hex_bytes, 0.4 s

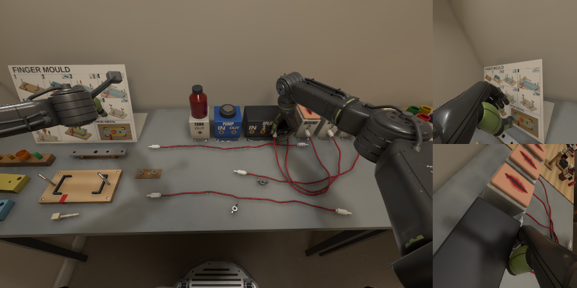R 243 528 513, -43 90 3, 90 43 -12, 8, tips 10 38 123, 21 60 126, 1 61 127, -15 55 123, -27 53 110. L -362 354 441, -8 88 46, 75 36 -56, 25, tips 15 -27 124, 21 -66 125, 4 -67 125, -12 -67 121, -27 -69 109. Base. Head 0 50. Camera 575, 0 76 65, 100 0 0

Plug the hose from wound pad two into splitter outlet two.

7FC7C68028037EA7B9FFF8008008008008008008008008008008008008008008008048037FF800800800BD28008008008008008008008008008008008008008008007FF7FF7FD800800
